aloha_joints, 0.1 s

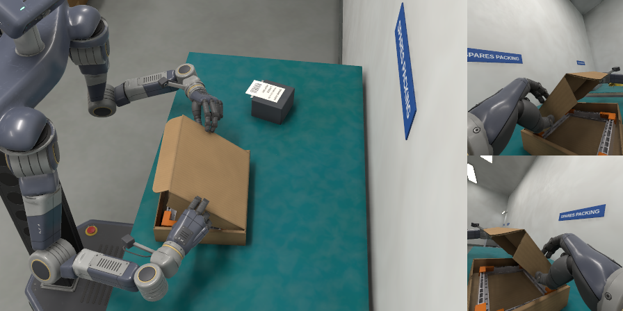R joints 72 24 -54 88 111 -84 -54, 442 -166 145, 7 85 -51, 51 41 75, 38, tips 15 20 124, 23 74 125, 6 73 125, -10 41 66, -21 39 60. L joints 102 18 -86 102 107 -71 -53, 420 133 145, 20 -83 -52, -57 33 -75, 35, tips 15 -23 124, 24 -74 126, 6 -72 125, -10 -40 65, -22 -39 59. Torso joints 520. Base. Camera 659 -1022 1295, -9 68 -73, 99 13 0
[1.778, 0.322, -1.502, 1.785, 1.869, -1.247, -0.923, 0.37, 0.015, -0.023, 0.124, 0.024, -0.074, 0.126, 0.006, -0.072, 0.125, -0.010, -0.040, 0.065, -0.022, -0.039, 0.059, 1.250, 0.424, -0.948, 1.529, 1.940, -1.467, -0.946, 0.40, 0.015, 0.020, 0.124, 0.023, 0.074, 0.125, 0.006, 0.073, 0.125, -0.010, 0.041, 0.066, -0.021, 0.039, 0.060, 0.520, 0.000, 0.000, 0.000]

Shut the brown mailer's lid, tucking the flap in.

[1.811, 0.303, -1.515, 1.767, 1.877, -1.283, -0.981, 0.38, 0.015, -0.021, 0.124, 0.024, -0.073, 0.125, 0.006, -0.073, 0.125, -0.010, -0.040, 0.065, -0.021, -0.039, 0.059, 1.258, 0.411, -0.943, 1.513, 1.945, -1.491, -0.994, 0.40, 0.015, 0.020, 0.124, 0.023, 0.072, 0.125, 0.006, 0.073, 0.125, -0.010, 0.041, 0.065, -0.021, 0.039, 0.060, 0.520, 0.000, 0.000, 0.000]
